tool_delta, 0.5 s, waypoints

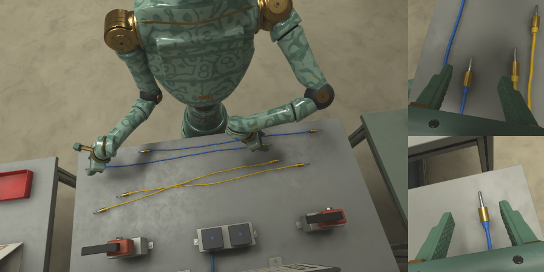R -517 1018 332, -62 78 -8, -14 0 99, 60. L 200 1016 424, 58 81 6, 12 -1 -99, 60. Base. Camera 1083, -4 91 41, 100 5 0

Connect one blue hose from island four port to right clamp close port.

R468508543500500500472 L468491541501501500472
